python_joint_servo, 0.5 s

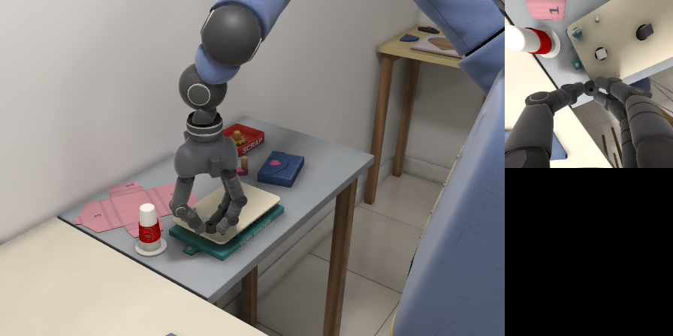R joints 133 -1 -111 117 -51 29 -29, 512 197 81, 0 -1 -100, -52 -86 1, 14, tips 0 -18 176, 15 18 178, -15 19 177. Torso joints 443. Camera -22 822 653, 50 -71 -49, -82 -58 1
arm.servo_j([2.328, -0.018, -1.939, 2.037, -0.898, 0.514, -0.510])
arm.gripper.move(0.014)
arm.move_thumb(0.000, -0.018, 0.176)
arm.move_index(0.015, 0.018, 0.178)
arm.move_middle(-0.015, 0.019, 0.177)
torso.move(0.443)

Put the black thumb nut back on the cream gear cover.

arm.servo_j([2.407, -0.001, -2.008, 2.091, -0.791, 0.524, -1.294])
arm.gripper.move(0.000)
arm.move_thumb(0.000, -0.005, 0.171)
arm.move_index(0.015, 0.008, 0.174)
arm.move_middle(-0.015, 0.010, 0.174)
